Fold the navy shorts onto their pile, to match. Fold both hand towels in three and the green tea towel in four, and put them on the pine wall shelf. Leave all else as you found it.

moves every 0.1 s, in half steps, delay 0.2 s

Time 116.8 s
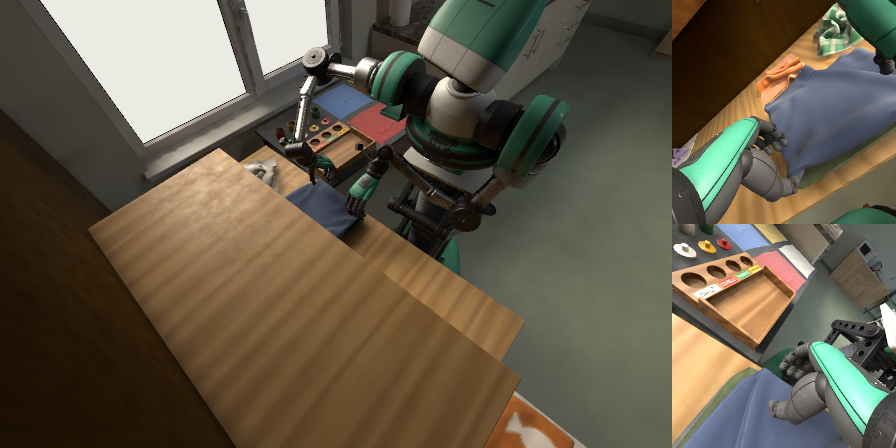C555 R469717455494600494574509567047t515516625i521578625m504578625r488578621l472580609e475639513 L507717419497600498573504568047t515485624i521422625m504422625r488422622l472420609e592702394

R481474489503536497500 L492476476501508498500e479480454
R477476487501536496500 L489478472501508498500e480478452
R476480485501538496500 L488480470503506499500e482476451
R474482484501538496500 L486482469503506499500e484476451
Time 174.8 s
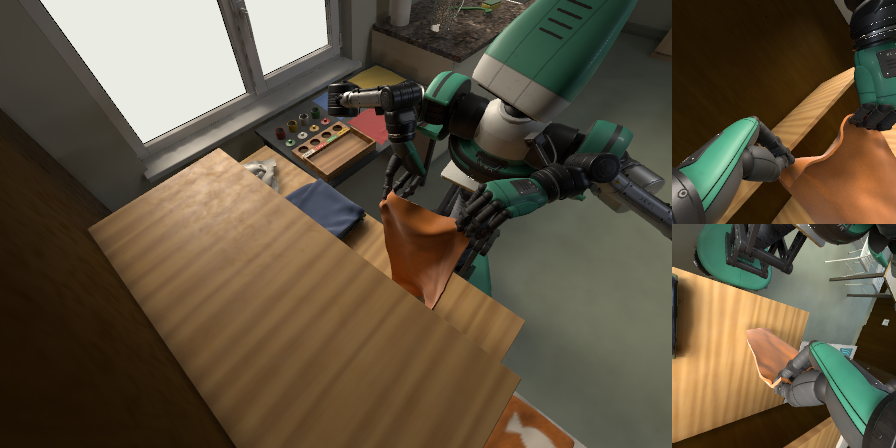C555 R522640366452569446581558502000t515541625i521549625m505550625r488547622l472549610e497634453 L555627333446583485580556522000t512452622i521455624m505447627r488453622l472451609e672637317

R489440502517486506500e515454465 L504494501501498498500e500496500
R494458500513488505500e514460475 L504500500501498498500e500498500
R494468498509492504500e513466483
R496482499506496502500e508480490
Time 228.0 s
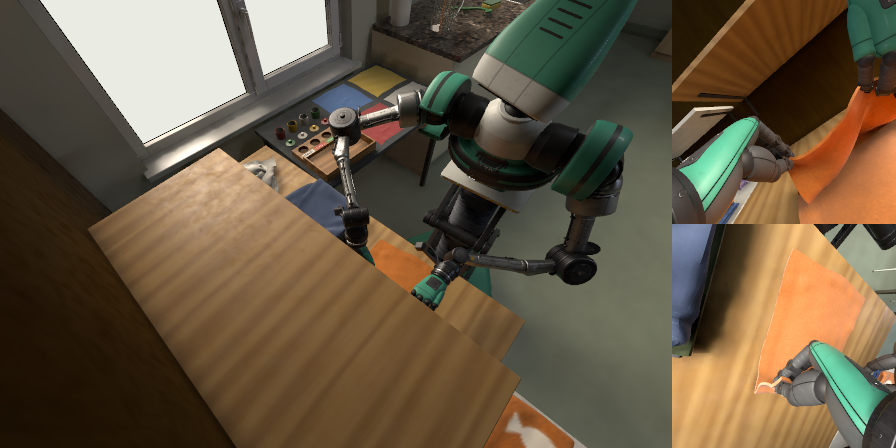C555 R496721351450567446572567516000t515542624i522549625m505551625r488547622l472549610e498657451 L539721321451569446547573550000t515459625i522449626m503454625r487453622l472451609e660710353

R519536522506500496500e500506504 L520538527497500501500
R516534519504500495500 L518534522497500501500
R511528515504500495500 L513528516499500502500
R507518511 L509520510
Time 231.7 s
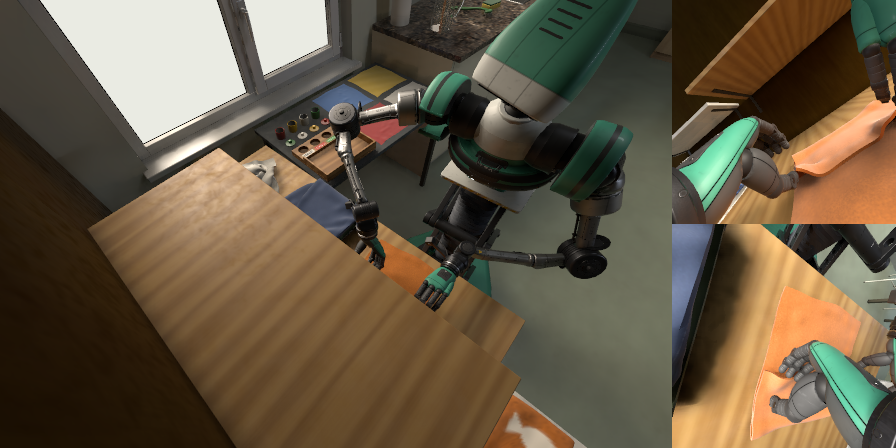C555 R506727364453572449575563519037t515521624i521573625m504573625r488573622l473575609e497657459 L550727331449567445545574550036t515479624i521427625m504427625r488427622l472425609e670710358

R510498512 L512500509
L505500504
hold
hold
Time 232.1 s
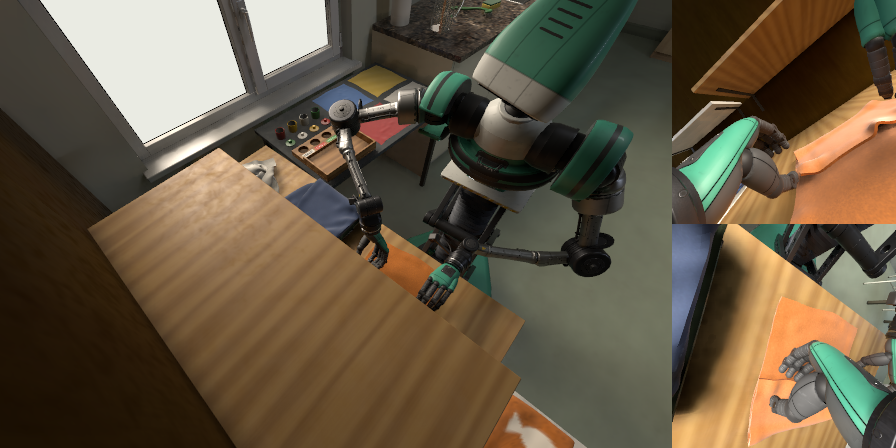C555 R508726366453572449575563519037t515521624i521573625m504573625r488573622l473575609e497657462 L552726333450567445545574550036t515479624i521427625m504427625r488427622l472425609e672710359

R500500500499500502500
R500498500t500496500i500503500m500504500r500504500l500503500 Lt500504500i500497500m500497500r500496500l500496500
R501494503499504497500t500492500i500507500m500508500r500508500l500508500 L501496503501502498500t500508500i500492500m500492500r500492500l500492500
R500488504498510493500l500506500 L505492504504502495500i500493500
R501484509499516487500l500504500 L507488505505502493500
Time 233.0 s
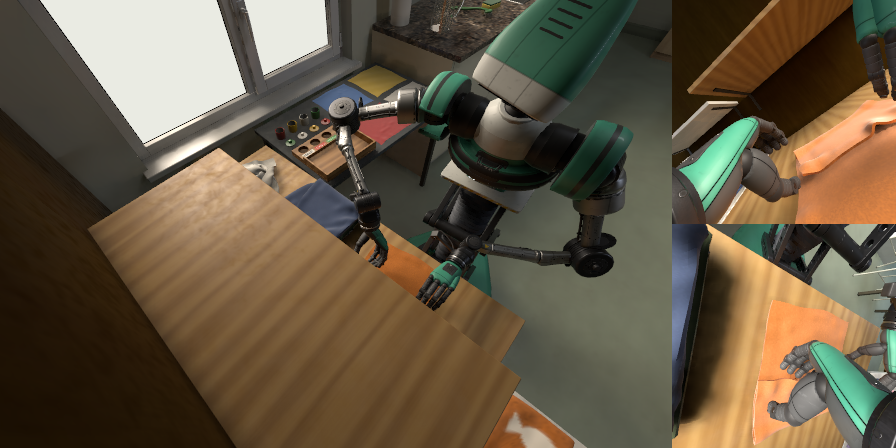C555 R509723368454575454582556509052t515514624i521580625m504580625r488581622l473582609e497656465 L554724334452571449550570551051t515486624i521420625m504419625r488419621l472417609e674709357

R503474516496532477500 L511480511511506489500
R503476516496530475500 L511482511511506489500
R501478513496530475500 L511484511511506489500
R503480514498532478500 L511486511511506489500
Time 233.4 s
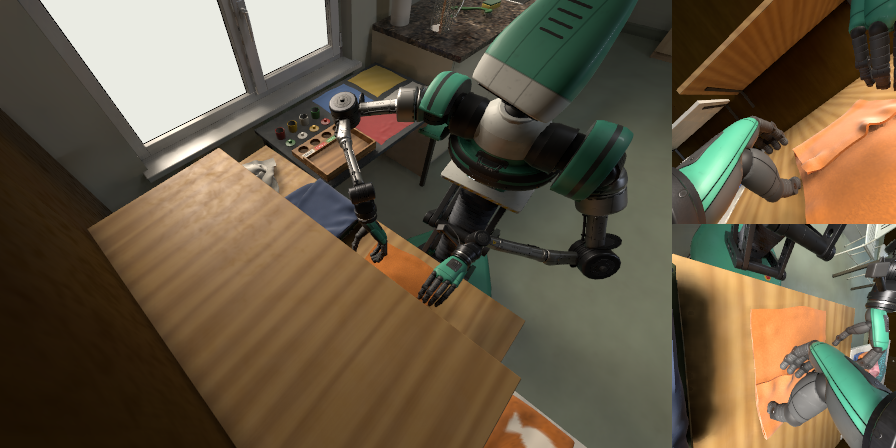C555 R509717371457582461590542489052t515513624i521580625m504580625r488581622l473583609e498654472 L556721337456579457557562554052t515486624i521420625m504419625r488419621l472417609e676707355

R504482512498532478500 L511488511511504489500
R506484513498530478500 L509488510511504489500
R506486513496530475500 L509490510511506489500
R507490511496530475500 L509492510509506488500
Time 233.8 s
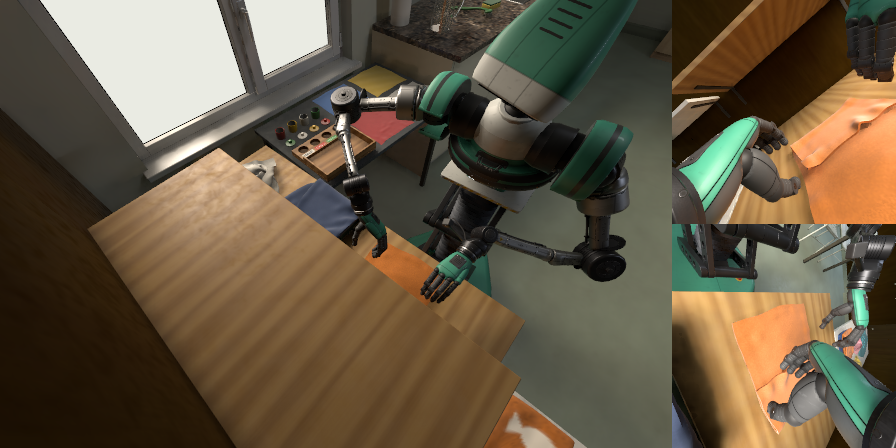C555 R510714374464588468591526468052t515513624i521580625m504580625r488581622l473583609e499653477 L559719339461585464563553556052t515486624i521420625m504419625r488419621l472417609e676705352

R507494511496532477500 L509494510509506488500
R509496510499532480500 L509496510511506489500
R509498510500534483500 L507498509511504489500
R510500508501536485500 L507500509509504488500
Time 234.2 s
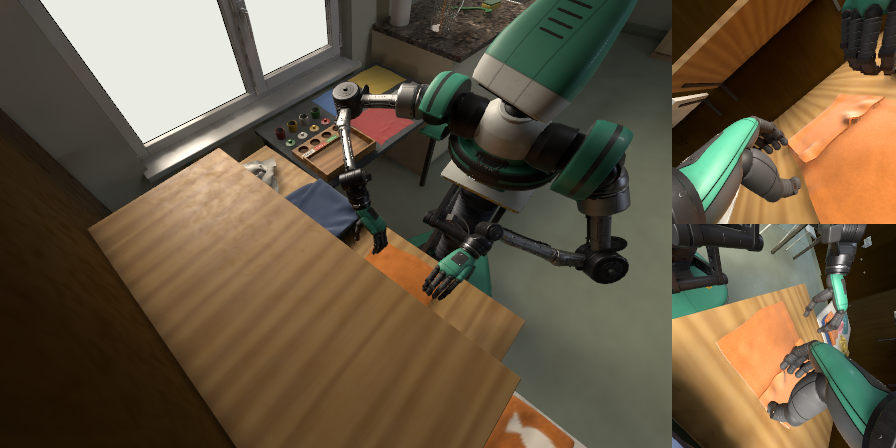C555 R512712377472592472585510448052t515513624i521580625m504580625r488581622l473583609e501652483 L561717341466590472570544557052t515486624i521420625m504419625r488419621l472417609e676704350

R510500508500536487500 L507498509506504489500
R510502508502536490500 L507498509506504489500
R512502509502538490500 L507500511508504490500
R512504509502538488500 L507502511508504490500
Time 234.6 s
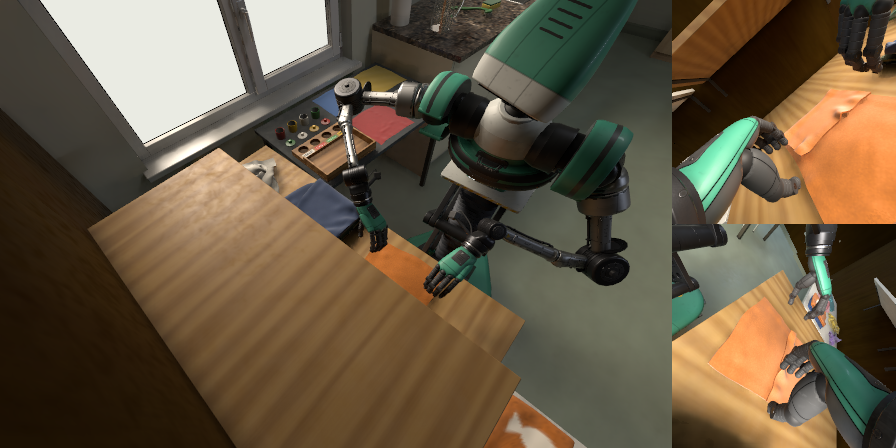C555 R514712378476595479570502428052t515513624i521580625m504580625r488581622l473583609e502652487 L563717343473594478574535557052t515486624i521420625m504419625r488419621l472417609e674704348

R512504509502538488500 L507502511508504490500
R512506507502538488500 L505502510508502490500
R513508505502538488500 L503504510508502490500
R513510505502536488500 L503506510506504489500
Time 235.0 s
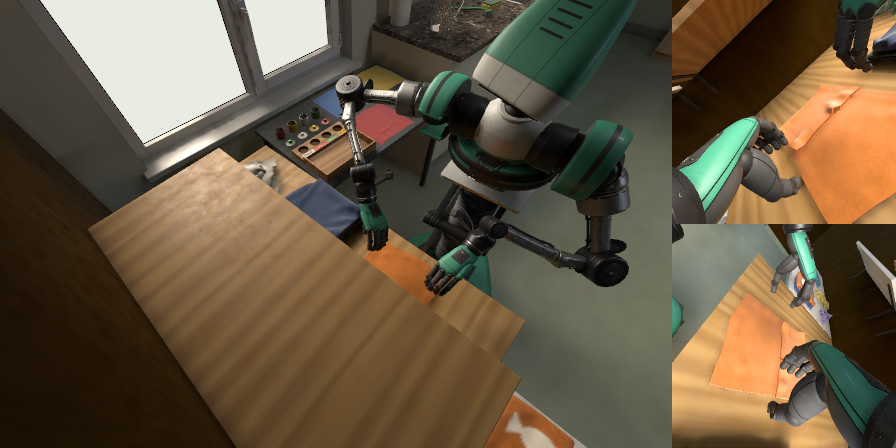C555 R516713380479597487548498412052t515513624i521580625m504580625r488581622l473583609e503651489 L564718346479596484578527557052t515486624i521420625m504419625r488419621l472417609e672704348

R512512507502536488500 L505506510506504489500
R512512507502538490500 L504506512508504490500
R513512505502538490500e498500493 L502506511508504490500
R514514503502538488500 L503508510509504488500
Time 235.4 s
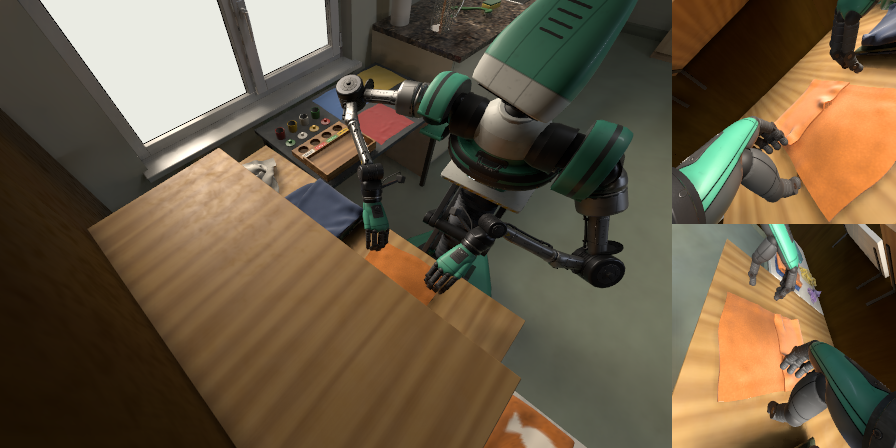C555 R519716382485599493524497403052t515513624i521580625m504580625r488581622l473583609e504652490 L565719348486598489581518556052t515486624i521420625m504419625r488419621l472417609e670704347

R514516503502538488500 L503510510509504488500
R515520506502538488500 L501512509508502490500
R516520504502536488500 L500514511506502489500
R514520503502534490500 L501512509505504491500
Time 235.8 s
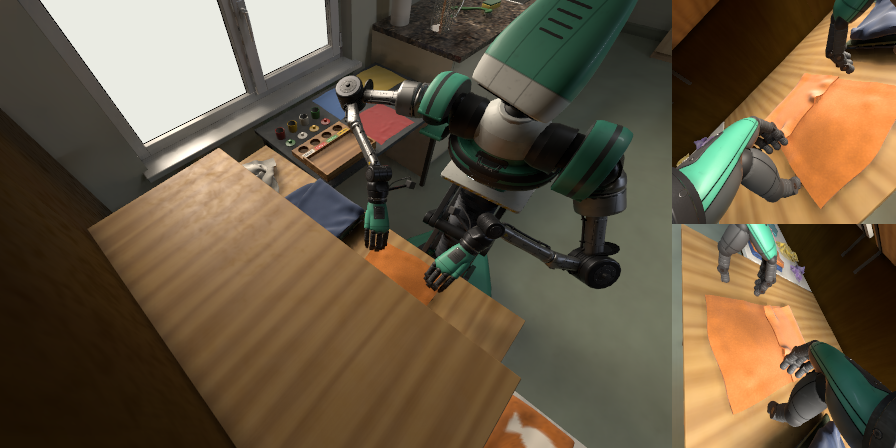C555 R522719383492600497497497400052t515513624i521580625m504580625r488581622l473583609e503653488 L566721351493600495583509555052t515486624i521420625m504419625r488419621l472417609e667705347

R512520502504530491500 L501510509505504491500
R510516502503522493500 L500510506505502493500e493498495
R508512501501516496500 L500508504
L501504503
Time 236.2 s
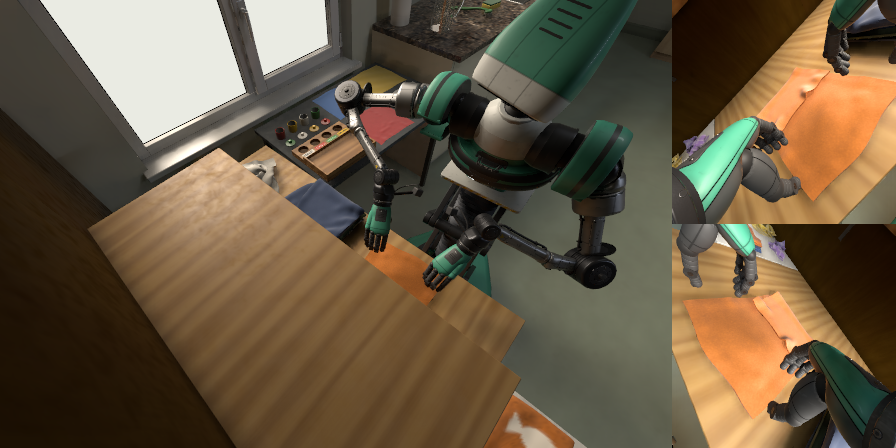C555 R525723384499600500475500403052t515513624i521580625m504580625r488581622l473583609e502656486 L566724353499600499585501553052t515486624i521420625m504419625r488419621l472417609e665705347

hold
hold
hold
R500502500501500498500 L490500492503500497500
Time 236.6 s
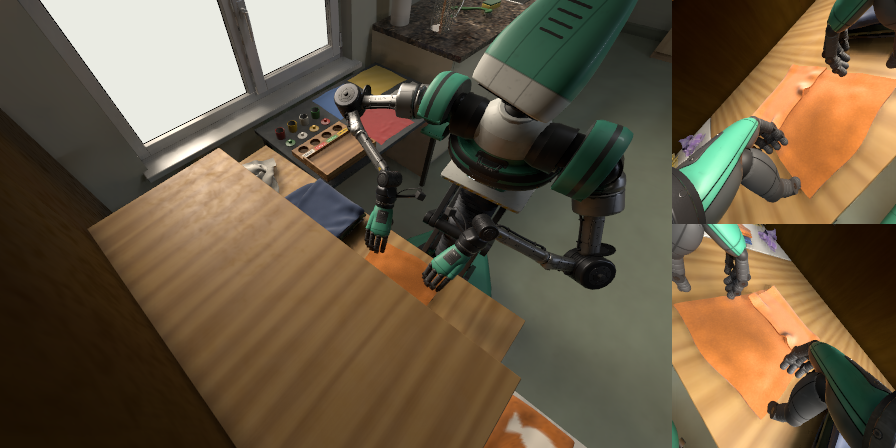C555 R526724384500600500470500405052t515513624i521580625m504580625r488581622l473583609e502657485 L566725353500600500585500553052t515486624i521420625m504419625r488419621l472417609e665705347

R501504498 L479500482504498495500
R501510498 L466500470505496491500
R501514498 L456500464506494489500
R501520498 L447502459509494488500
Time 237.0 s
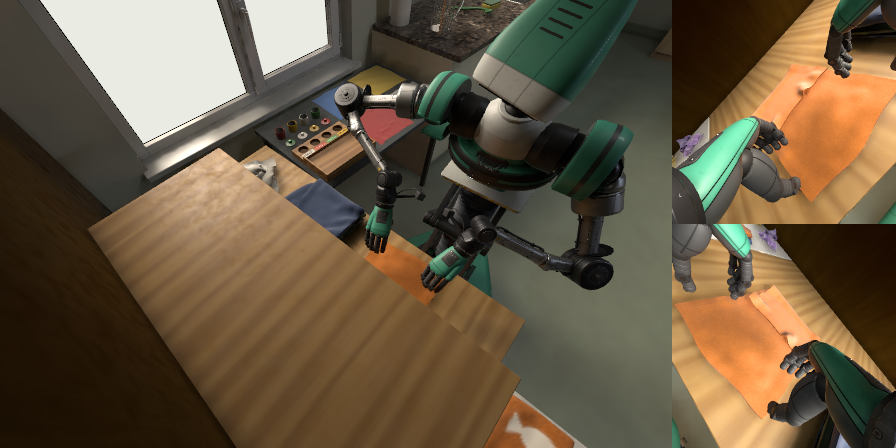C555 R526725383501600501470501405052t515513624i521580625m504580625r488581622l473583609e502657485 L564725351502600502584497554052t515486624i521420625m504419625r488419621l472417609e660705346

R501524498 L443506457511494487500
R500528500 L448514461509494486500
R500528500498500499500 L456522471509492488500
R500522500 L467524479505494491500
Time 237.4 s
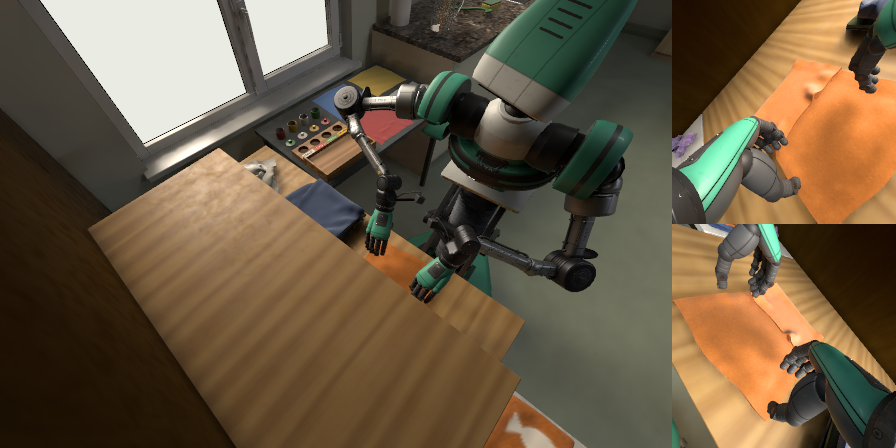C555 R526730383501600501470501405052t515513624i521580625m504580625r488581622l473583609e502659483 L552727342513599510581484557052t515486624i521420625m504419625r488419621l472417609e646703344

R500516500 L477520487504496495500
L489512494
R500502500
L500500500
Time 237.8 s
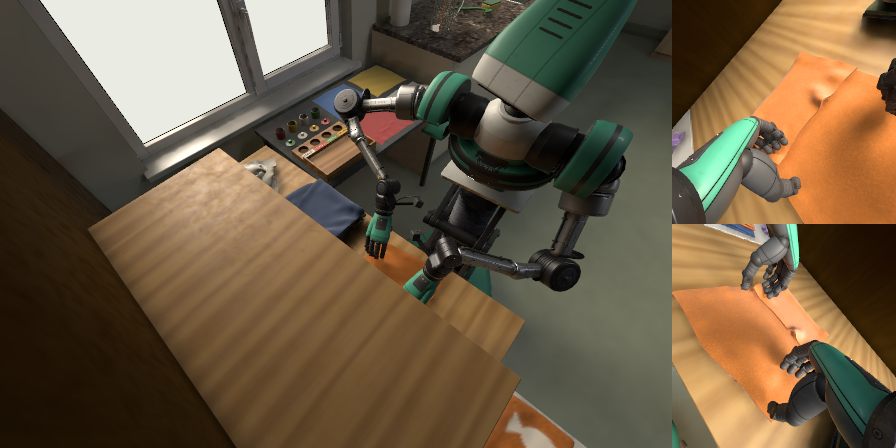C555 R526734383501600500470500405052t515513624i521580625m504580625r488581622l473583609e502660483 L547731339517598513578478559052t515486624i521420625m504419625r488419621l472417609e640703345

hold
hold
R500500500 L500500500
R500502500 L500502500
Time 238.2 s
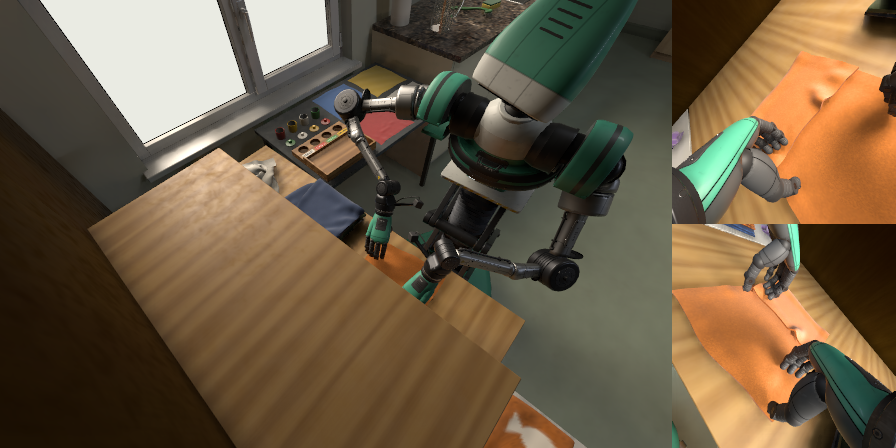C555 R526734383501600500470500405052t515513624i521580625m504580625r488581622l473583609e502660483 L547731339517598513578479559052t515486624i521420625m504419625r488419621l472417609e640703345

R500504500500502500500 L501504498
R500504500 L501506498
R502504501 L500508500
R502506501 L500508500
R502506501499500502500 L500508500500498500500
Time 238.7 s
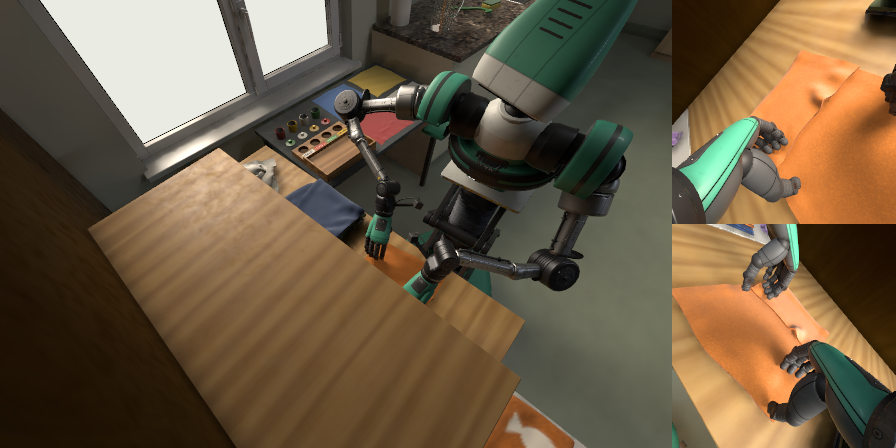C555 R526735383501600500469500405052t515513624i521580625m504580625r488581622l473583609e502661483 L547732339517598513578479559052t515486624i521420625m504419625r488419621l472417609e640703345

R500506500 L502508501
R500506500 L502508501
R500506500 L500506500
L500504500497500501500
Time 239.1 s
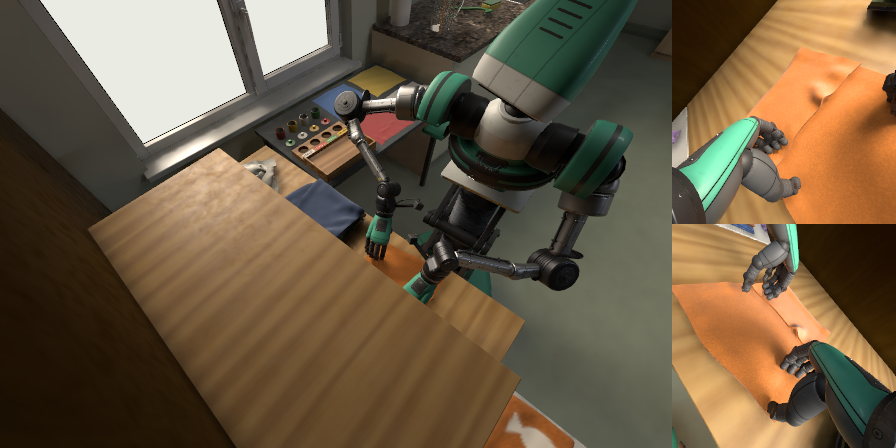C555 R526736383500600500469500405052t515513624i521580625m504580625r488581622l473583609e502661482 L547734339517598513578479559052t515486624i521420625m504419625r488419621l472417609e640703345

R499504502 L500504500
Ri500501500 L500504500500500500500
Rm500500501
Li500499500
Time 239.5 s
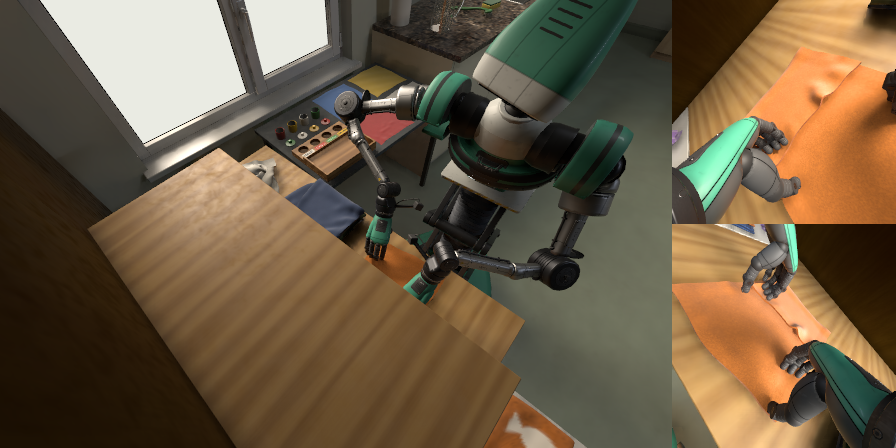C555 R526736383500600499469499405052t515513624i521580625m504581625r488581622l473583609e502661483 L547734339516598512578480560051t515486624i521420625m504420625r488419621l472417609e641703346

Lm500500501
hold
R500504500t500500501
Ri501501501
Lr500499500
hold
Ri500501500m499500500
L501502498i501498501
L501502496m501500500
Rt500500499 L505502493
L506502489501502498500
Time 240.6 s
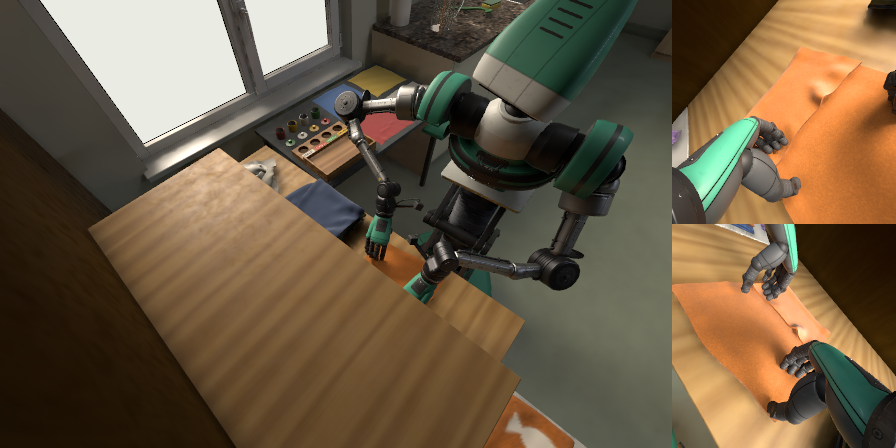C555 R526736383500600499469499405052t515513625i521580626m504580625r488581622l473583609e502662483 L547734338516598512578480560052t515487624i521420626m504420626r488419621l472417609e641703346

L509502488
L509502486i499499499m499500500
L509504486
L509504486
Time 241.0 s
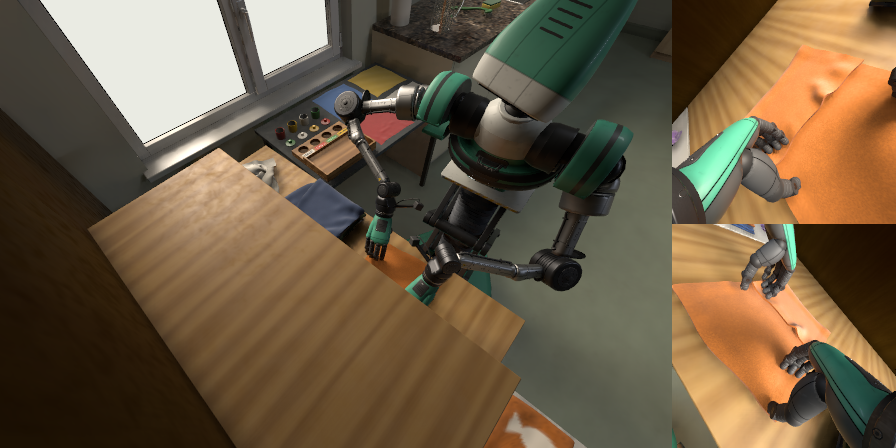C555 R526736383500600499469499405052t515513624i521580626m504580625r488581622l473583609e502662483 L549734337516598512578479559052t515487624i522419626m505420625r488419621l472417609e642703345

Rm500500501 L509502486m499499500r499500500
Ri501501499 L511502489
L508502490
L505502493
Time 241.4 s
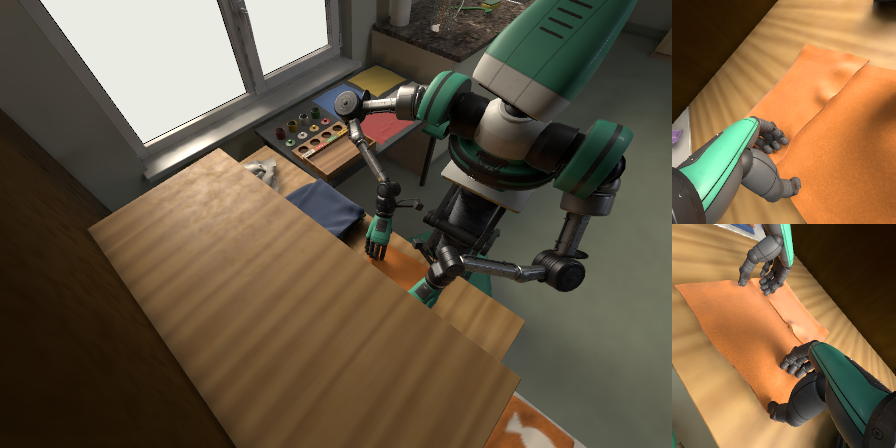C555 R526736383500600499469499405052t515513624i521580625m504580626r488581622l473583609e502662483 L550734334516598512578480559052t515487624i521419625m504420625r487419621l472417609e644703344

Ri500501500m500501500 Lr501500500
Rt500500501
hold
Ri500500501
L503500499i499500501
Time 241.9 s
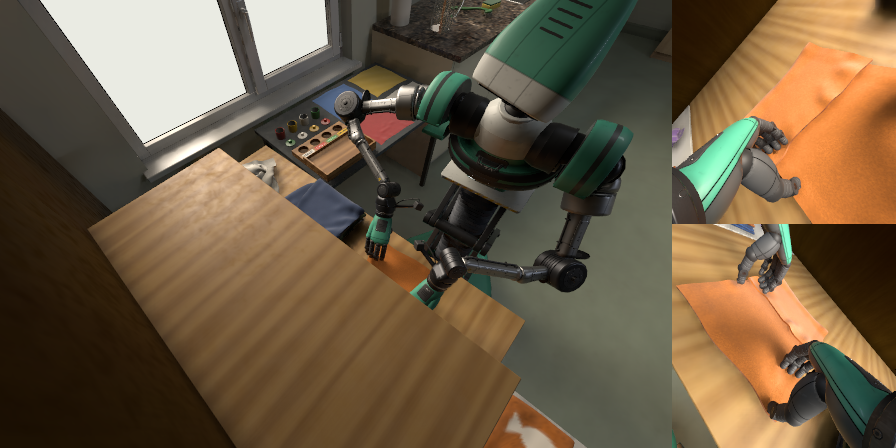C555 R526736383500600499469499405053t515514625i521581625m504580625r488581622l473583609e502662483 L551734334517598512578479559052t515487624i521419625m504420625r488419621l472417609e644703344

Rm501500500 L504490500
L507480503500498500500
L512474509499498504500
Rt500500499i499500500 L518476520495500507500
Rm500501500 L529484536494504511500i501501499e542506501
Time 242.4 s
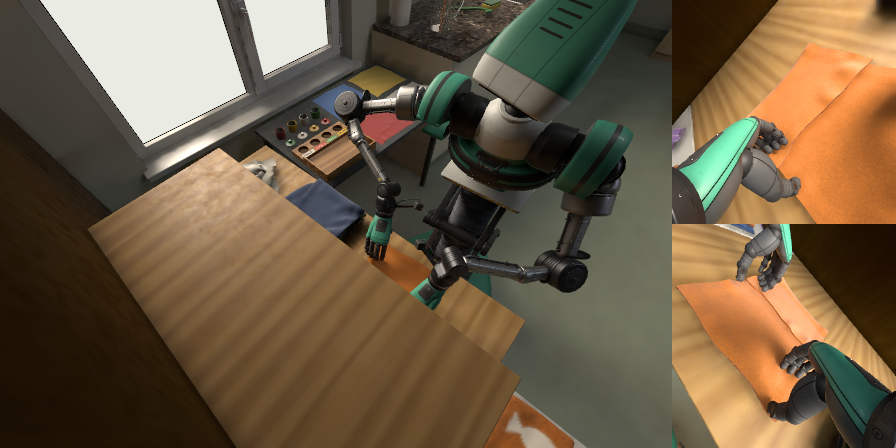C555 R526736383500600499469499405052t515513625i521580626m505580625r488581622l473583609e502662483 L552732334516598512578480559052t515487624i520419626m503419625r488419621l472417609e645703343

L540492553491508512500
Rm499501500 L547498562491510514500
L546500564491510514500
L540506553491508512500
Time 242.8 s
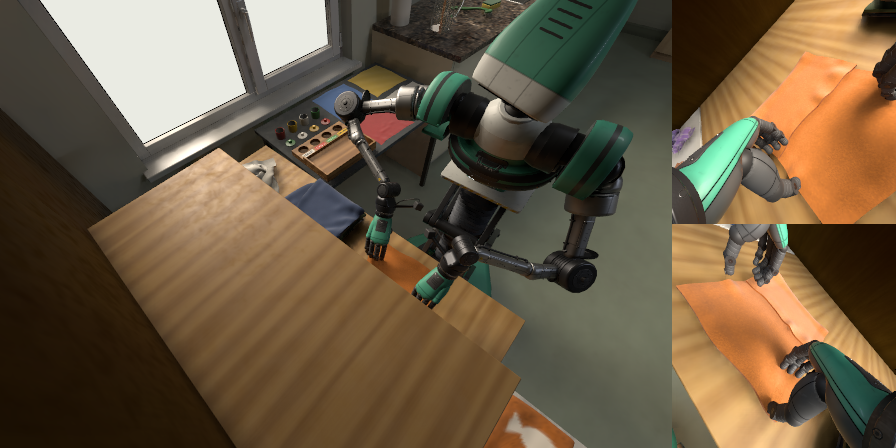C555 R526736383500600499469499405053t515513624i521580626m504580625r488581622l473583609e502662483 L560729344508600506582491557052t515487624i521420625m503419625r488419621l472417609e656705345

L528514540495504509500
Ri501499500 L517522523498502506500
Rt501500501m500500501 L510524514
L504516506
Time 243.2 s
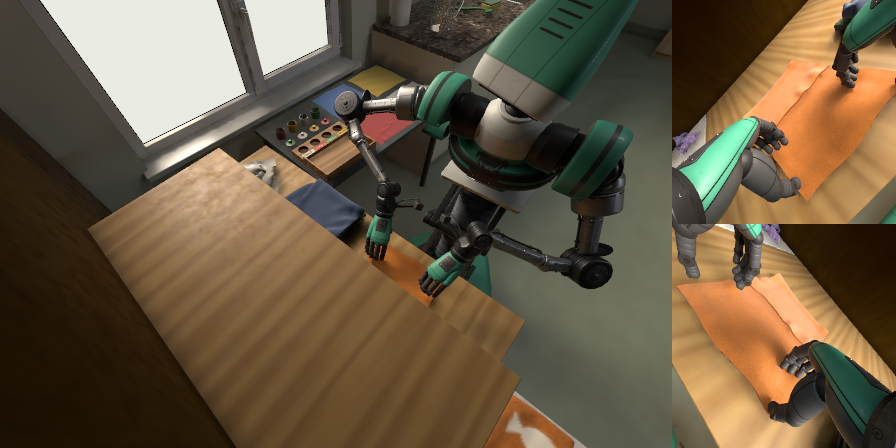C555 R526736383500600499469499405053t515513624i520581626m504581625r488581622l473583609e502662483 L565730352501600501584499554052t515487624i521420625m503419625r488419621l472417609e666706348

L501506503500500500500
Ri500499499
L500500500
hold
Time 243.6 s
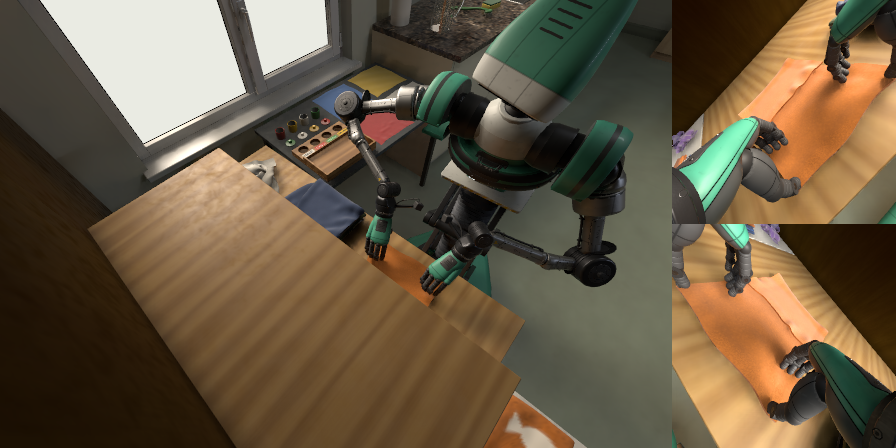C555 R526736383500600499469499405052t515513625i521580625m504580625r488581622l473583609e502662483 L566733353500600501584499554052t515487624i521420625m503419625r488419621l472417609e668706349

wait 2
Ri500500501
hold
Rm500501500
Rt500500499i500501500
hold
L498502499
Ri499501500 L498504499
L498504499
L496506499
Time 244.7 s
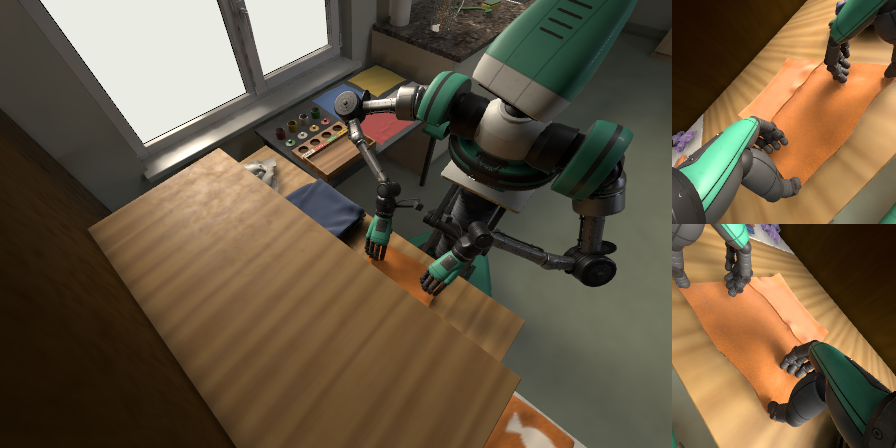C555 R526736383500600499469499405052t515513624i521580625m504581625r488581622l473583609e502662483 L566734353500600501584499554052t515487624i521420625m503419625r488419621l472417609e668706349

L496508499
L494510498498500499500
Rt501501501 L494512500
L494510500
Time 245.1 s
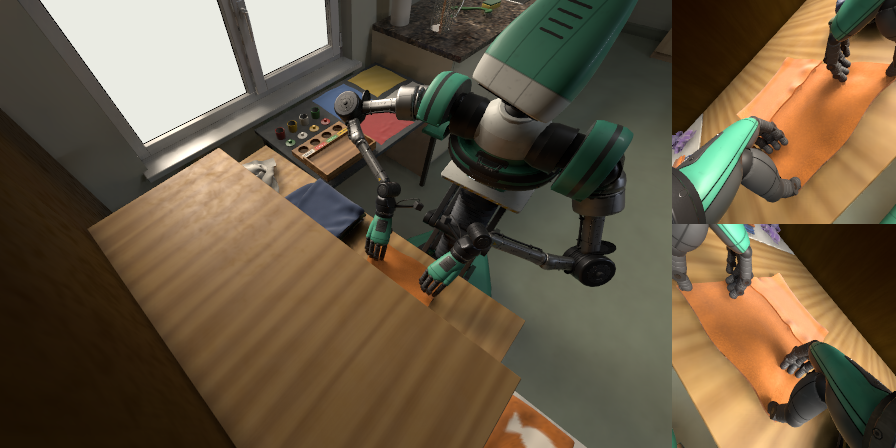C555 R526736383500600499469499405053t515513624i520580625m504581625r488581622l473583609e502662483 L566735353500600501584499554052t515487624i521420625m503419625r488419621l472417609e667706349

Ri501500500 L496508499
L498506499m501500500
Rt501500500 L498504499
L498504499500500500500
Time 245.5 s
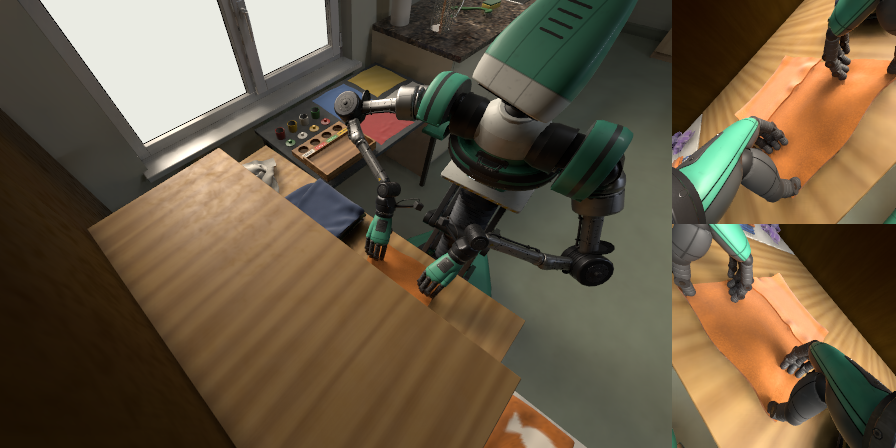C555 R526736383500600499469499405052t515514625i521580625m504581625r488581622l473583609e502662483 L565737353500600500584500554052t515487624i521420625m503420625r488419621l472417609e667707350

hold
Li500499501
hold
Rt500505500i500495500m500495500r500495500l500495500 Lt500495500i500505500m500504500r500505500l500504500
R499506497 L497506497
R498506495r500495500l500495500 L495506496t500495500i500505499m500504500r500505500
R498506495t500504500i500495500m500495500r500494500l500495500 L495506496t500495500i500505500m500504500r500505500l500504500
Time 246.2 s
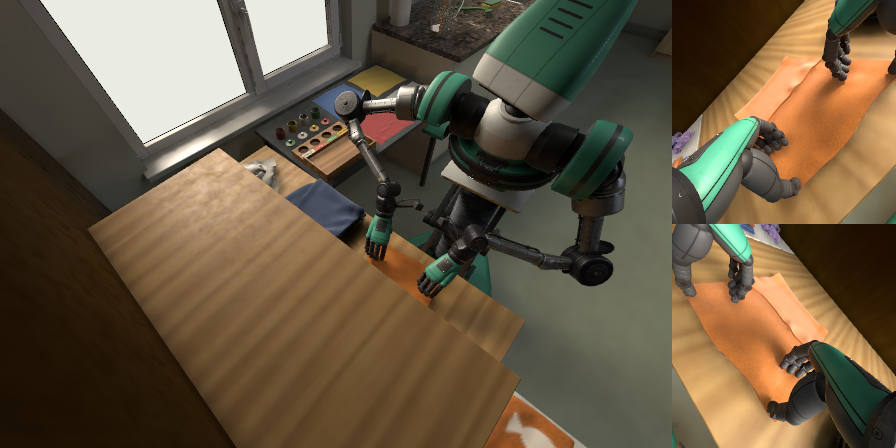C555 R526736383500600499469499405050t515515625i521579625m504579625r488579622l473580609e502662482 L564737353500600500584500554049t515486624i521422625m504421625r488421621l472419610e667707350

R498506495t500505500i500495500m500495500r500494500l500495500 L495506496m500504500r500505500l500504500
R496506494i500495500m500495500r500494500l500495500 L495508496t500496500i500504500m500504500r500505500
R496508494t500505500i500495500m500495500r500494500l500495500 L495508496t500496500i500505500m500504501r500505500l500504500
R496506494t500506500i500495500m500495500r500494500l500495500 L497506497t500495500i500504500m500504501r500505500l500504500
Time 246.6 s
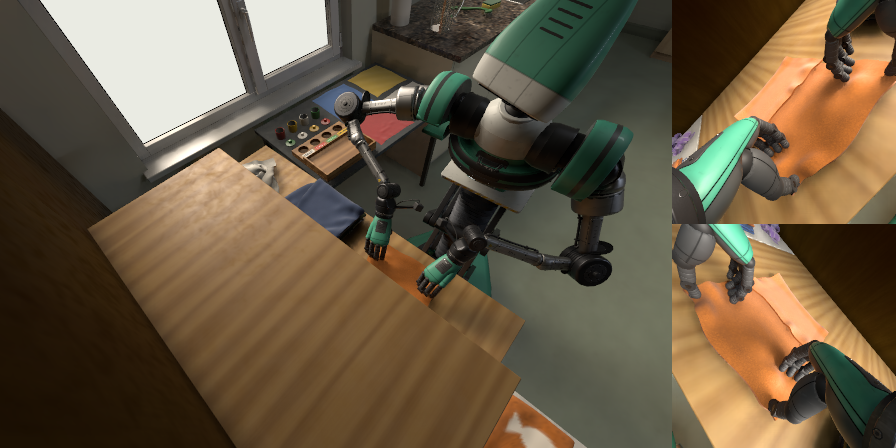C555 R526736382500600499469499405041t515517625i521574625m504573625r488571622l473574609e502662481 L563737352500600500584500554040t515482624i521427625m504427625r488428621l472424609e665707350

R498506495i500495500m500496500r500494500l500495500 L495506496i500504500m500504500r500505500l500504500
R498508495t500507499i500495500m500496500r500494500l500495500 L495508496t500495500i500505500m500505500r500505500l500505500
R498508495t500507499i500495500m500496500r500494500l500495500 L495508496t500495500m500505500r500505500l500505500
R496506494i500495500m500496501r500494500l500495500 L495508496t501495500i500504500r500505500l500505500
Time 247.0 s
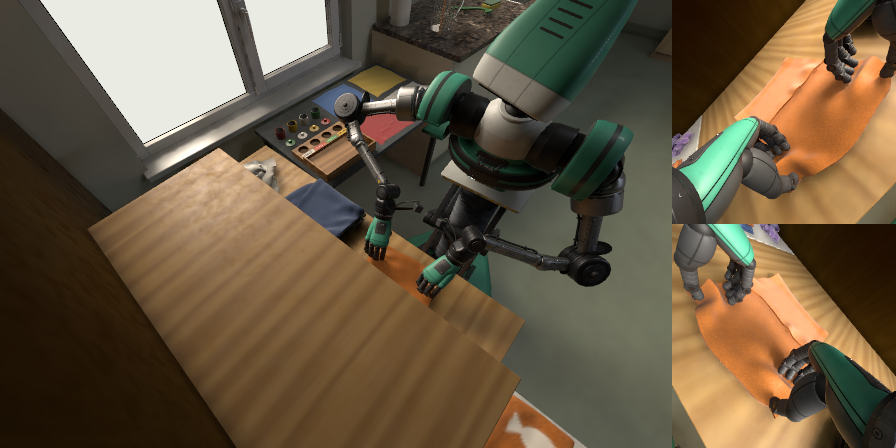C555 R525736380500600499469499405032t514521625i521568625m504568625r488563622l473567609e502663480 L562737351500600500584500554032t514479624i521433625m504432625r488434621l472429609e664707350

R496506494t501505500i500495500m500496500r500494500l500495500 L495506496t501494500i500505500m500504500r500505500l500506500
R498506495t501504500i500494500m500496500r500494500l500495500 L495506496t501494500m500504500r500505500l500506500
R498508495t501504500i500495500m500495500r500494499l500495500 L495508496t501494499i500504500m500504500r500505500l500506500
R498508495t500505500i500494500r500494499l500495500 L495508496t500494500i500505500m500504501r500505500l500506500
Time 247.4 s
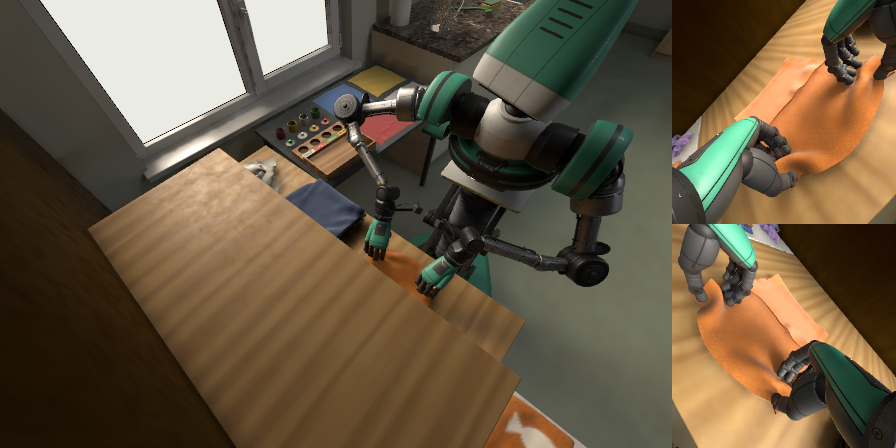C555 R525736379500600499469499405022t515526624i521563626m504563625r488557622l473562609e502663479 L561737351500600500584500554023t515476625i521437625m504437625r488440622l472435610e663707349

R498506495t500506500i500494500m500496500r500494500l500495500 L495508496t500494500i500504500m500504501r500505500l500506500
R498506495t500506500i500494500m500495500l500495500 L495506496t500495500i500504500m500504500r500505500l501506500
R498508495t500507500i500493500r500496500l500495500 L495508496t500494500i500505500m500505500r500505500l501506500
R498508495t500507499i500493499m500496500l500495500 L495508496t500493500m500505500r500505500l500506500
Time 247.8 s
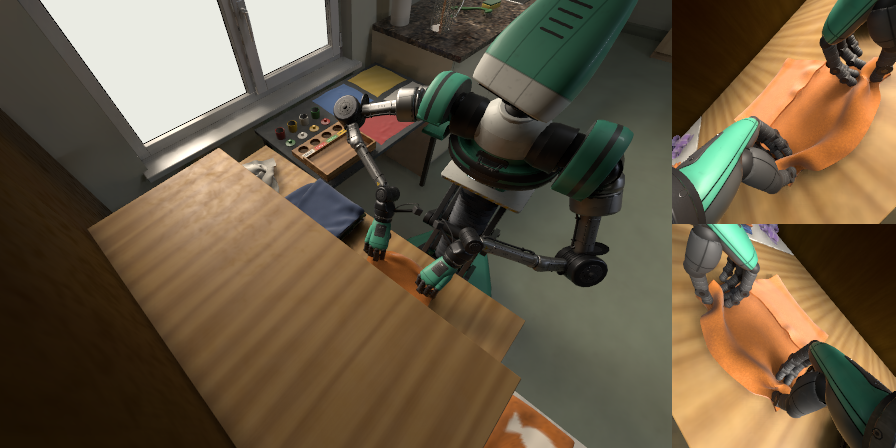C555 R525736378500600499469499405013t515530625i521557626m504558625r487550622l473556609e501663478 L560737350500600500584500554013t515470625i521443625m504442625r488446622l472443610e662707349

R497508497t500503499i500493498m500495500l500495500 Li500504500r500505500l500506499
Ri500497499m500495500l500497500 Lt501497499i500505500m500505500
R498506499m500495500 Lm500506500
Rm500494500 L500508500i500506499
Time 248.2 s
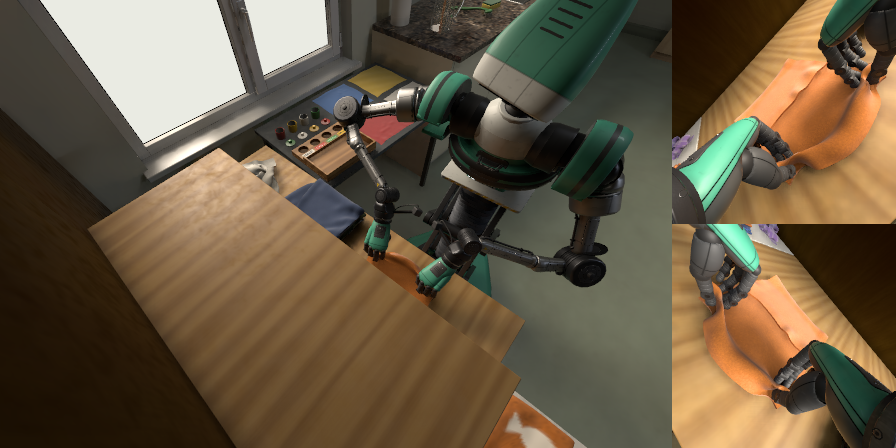C555 R524736377500600499469499405007t515530625i521552626m504553626r487547622l472550609e501664477 L559737349500600500584500554006t515468626i521447626m504446626r488452622l472450609e662707349

Rt500512497i499495498m500498498 Lt501487497i499505498m500502498
R499508502t502530490i498485494m501494496 Lt503469489i498513494m501506496
Rt505544478i497477488m501490493 Lt506455478i498520489m501510493
Rt506546474i498474486m501488493 Lt507451473i499523487m501512493
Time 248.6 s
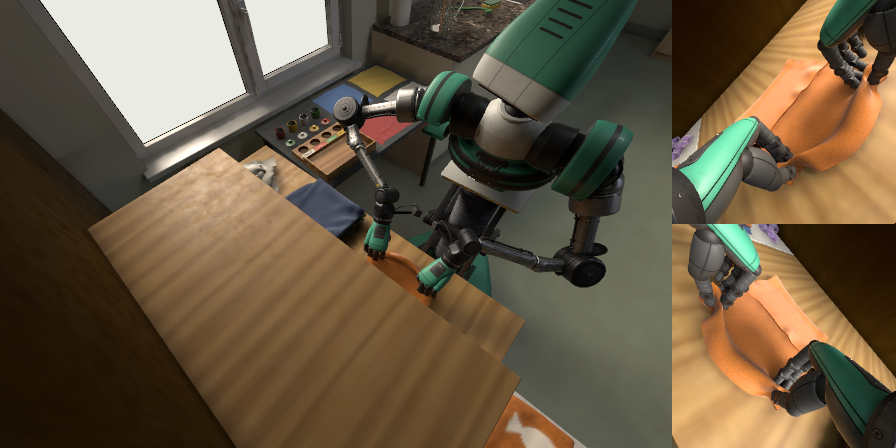C555 R524736377500600499469499405005t516531625i521551626m504550625r487547622l473549609e501664477 L559737349500600500584500554004t515469625i521451625m504449625r488453622l472451609e662707349

Rm501487493 L501506498i500524487
hold
Rt506545474i497473486m501486493 Lm501513493
R499504502 L500504500t507454473i497527486m502514493
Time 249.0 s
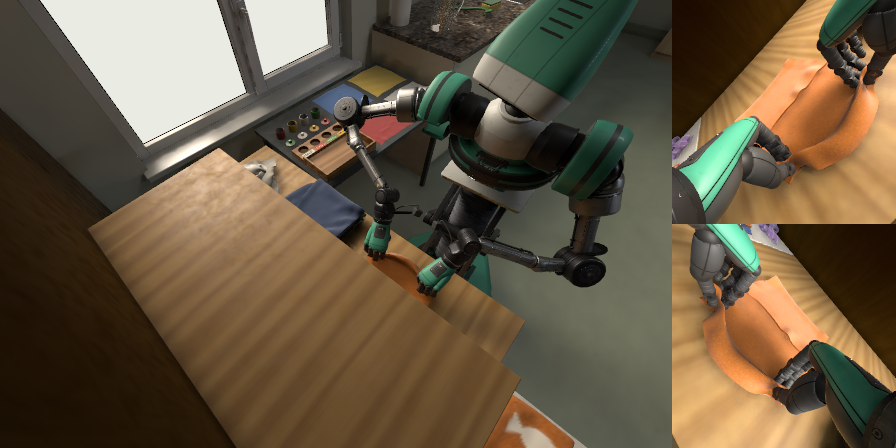C555 R524736377500600499469499405002t516534624i521551626m504551625r487547622l473549609e501664477 L559737349500600500584500554001t515465625i521449626m503449625r488453622l472451609e662707349

R497500501504500500500 L499498497
R496492499 L497490497501500498500
R496482494504500500500t505546474m500485492 L496478494503500497500t506453473
R493472491507500498500 L493470491504500495500
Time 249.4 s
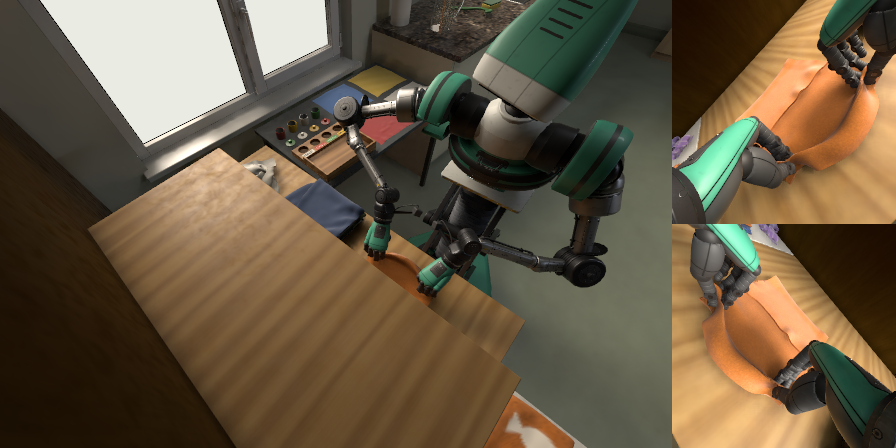C555 R524736377500600501469501405003t516534624i521551626m506551625r487547622l473549609e501663477 L559736349501600500584499554001t515466625i521450625m502450625r488453622l472451609e661707349

R492466488507500498500 L490464488504500495500t507452472
R487466484507500498500i496472485 L487466484505500493500
R484468479507500498500t506546474 L484468481505500493500
R481472476507500498500 L481470476502500494500
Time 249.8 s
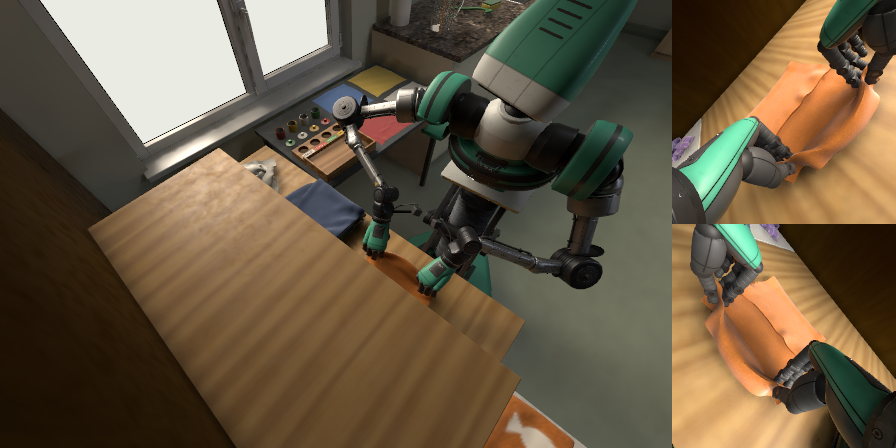C555 R523730375501600504469504405002t516534624i521551626m503551625r487547622l473549609e500662475 L557730347503600502584496554000t515466625i521450625m502450625r488453622l472451609e656706347

R478474473507500498500 L478472473502502494500
R477478470507500498500 L477478470504500495500
R476484467505500498500 L476482467504500495500
R476488467505500498500 L476488467504500495500
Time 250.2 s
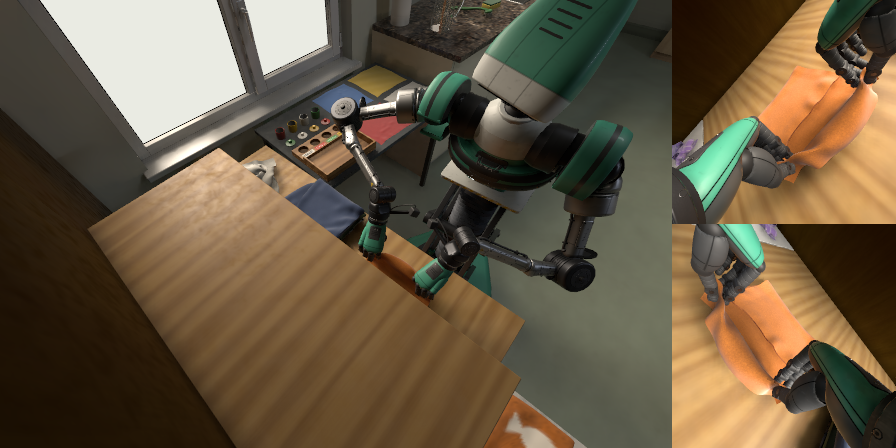C555 R519725370502600509469510405002t516534624i522551626m503551626r488547622l473549609e499661469 L553724342508600505584491553000t515466625i521450625m502450625r488453622l472451609e648704344

R474490467505500498500 L474490467502500494500
R474492467504500500500 L474492467501500496500
R474496467504500500500e497494463 L475494465501500496500
R474498467505500498500 L474498467504500495500
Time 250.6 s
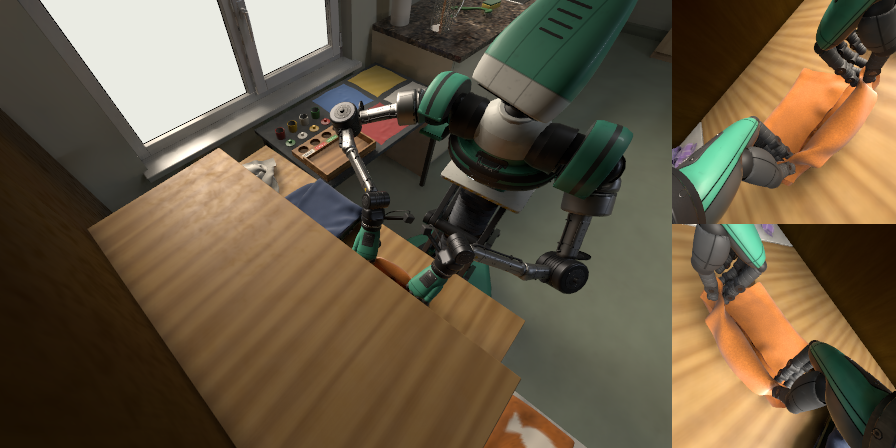C555 R514722363504599513469514406002t517534624i522551626m503551626r488547622l473549609e498661462 L548722335512599507584487553000t515466625i521450625m502450625r488453622l472451609e642701342

R474504467507500498500 L474504467504500495500
R474508467507500498500 L474508467504500495500
R476514467505500498500 L475514465502500494500
R477520470505500498500 L475518469502500494500
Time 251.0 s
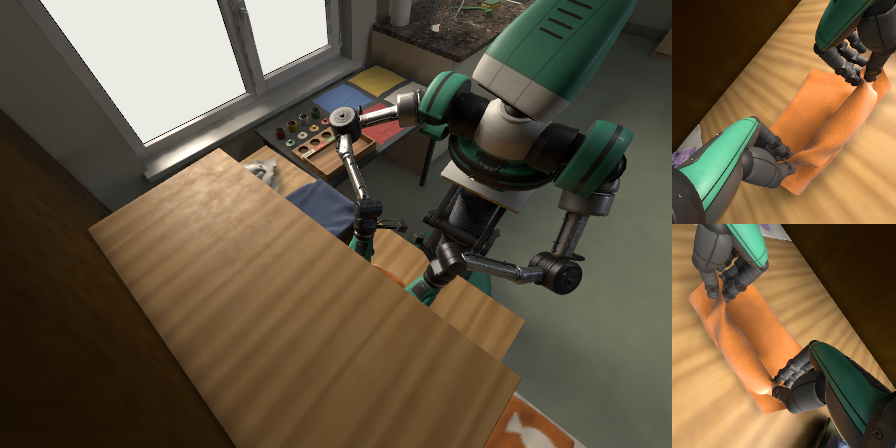C555 R508723356505598518470519407002t517534624i522551626m503551626r488547622l473549609e498661454 L542723328515598510583482552000t515466625i521450625m502450625r488453622l472451609e635698340

R481526476507500498500 L481524476504500495500
R486528480507500498500 L485526482504500495500
R489530485504500500500 L489530485502500494500
R492528488504500500500 L492528488501500496500
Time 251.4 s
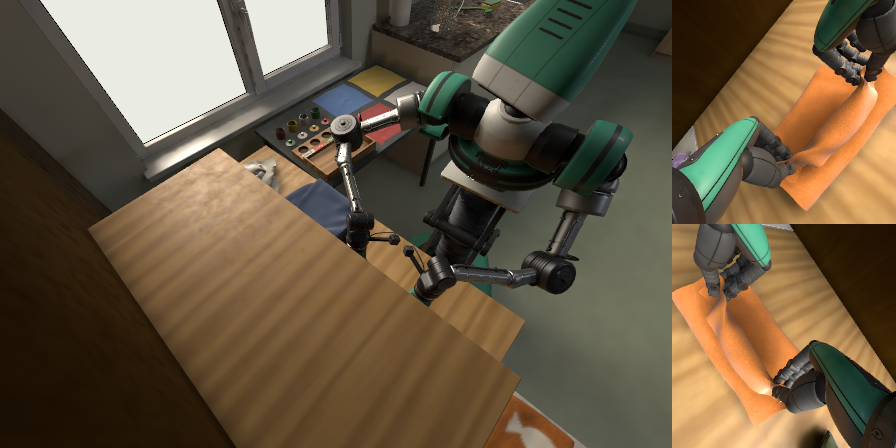C555 R504727351507597522470523408002t517535624i522551626m503551626r488547622l473549609e499663447 L539726323519597512582477552000t515466625i521450625m502450625r488453622l472451609e630695340

R494522493504500500500 L494524493501500496500
R499516497 L497516497
R500508500
L502502501
